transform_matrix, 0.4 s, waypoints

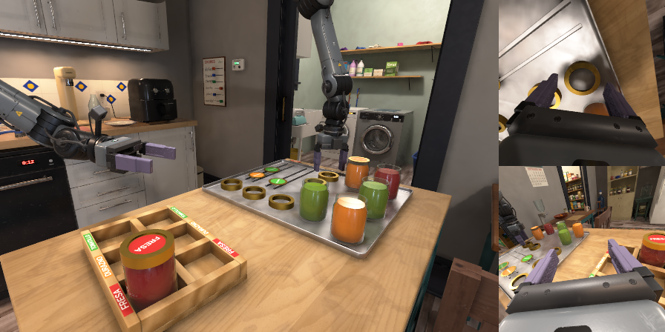R 240 4 173, 66 74 -10, 75 -67 0, 94. L 196 608 48, 0 0 -100, 39 92 0, 86. Base. Camera 809 -110 330, -81 50 -30, 52 86 1
right matrix: 0.070 0.745 0.663 0.240 0.074 -0.667 0.742 0.004 0.995 -0.003 -0.102 0.173; gripper: 0.094
left matrix: -0.920 0.391 0.001 0.196 0.391 0.920 -0.004 0.608 -0.002 -0.004 -1.000 0.048; gripper: 0.086
base: 0.000 0.000 0.000

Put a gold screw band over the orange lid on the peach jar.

right matrix: 0.070 0.745 0.663 0.241 0.074 -0.667 0.742 0.005 0.995 -0.003 -0.101 0.173
left matrix: -0.919 0.395 0.002 0.197 0.395 0.919 -0.003 0.609 -0.003 -0.002 -1.000 0.022
